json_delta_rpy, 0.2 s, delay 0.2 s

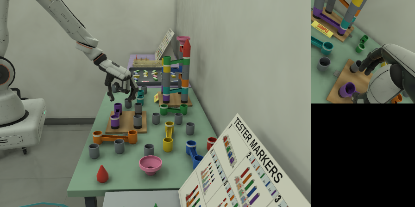R 523 170 106, 0 -2 -100, 96 -27 1, 63, tips 21 24 176, 34 108 178, 9 109 178, -14 57 94, -30 55 85. Base. Camera 359 -988 556, 26 89 -38, 96 -28 0

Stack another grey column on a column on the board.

{"arm": {"position": {"x": 24.5, "y": 40.5, "z": 5.9}, "rotation": {"roll": 0.1, "pitch": 0.3, "yaw": -2.0}}}
